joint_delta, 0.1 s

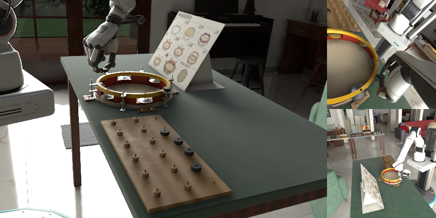R joints -21 39 92 -30 105 153, 491 153 55, 0 -1 -100, -97 -24 0, 7, tips 19 46 154, 26 84 155, 9 64 89, -14 60 80, -31 59 72. Torso joints 489. Base. Camera -146 -936 426, 61 69 -38, 76 -64 6

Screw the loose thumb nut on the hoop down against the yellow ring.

R538498503580484582493t509517493i502486494m500500500r499501499l501499501 B500500500
